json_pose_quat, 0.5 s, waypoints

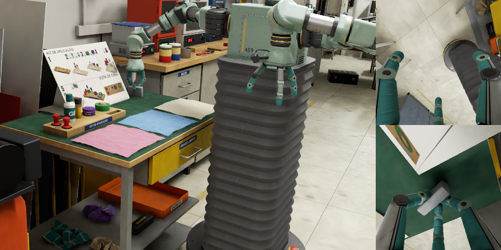R -88 -713 846, 0 0 -100, -87 -48 0, 16, tips 0 -25 147, 4 10 146, -11 7 143. L 417 176 1065, 0 0 -100, 0 -100 0, 142, tips 0 82 147, 71 -41 147, -71 -41 147. Base. Camera 1721 597 1382, -83 -46 -31, -50 87 6
{"right": {"position": [-0.088, -0.713, 0.846], "rotation": [0.003, -0.862, 0.508, 0.000], "gripper": 0.016, "thumb": [0.000, -0.025, 0.147], "index": [0.004, 0.010, 0.146], "middle": [-0.011, 0.007, 0.143]}, "left": {"position": [0.417, 0.176, 1.065], "rotation": [0.000, -1.000, 0.000, 0.001], "gripper": 0.142, "thumb": [0.000, 0.082, 0.147], "index": [0.071, -0.041, 0.147], "middle": [-0.071, -0.041, 0.147]}, "base": [0.000, 0.000, 0.000]}

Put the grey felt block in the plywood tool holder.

{"right": {"position": [-0.084, -0.710, 0.888], "gripper": 0.001, "thumb": [0.000, -0.013, 0.142], "index": [-0.004, -0.005, 0.138], "middle": [-0.008, 0.004, 0.142]}, "left": {"rotation": [0.000, -1.000, 0.000, 0.002]}}
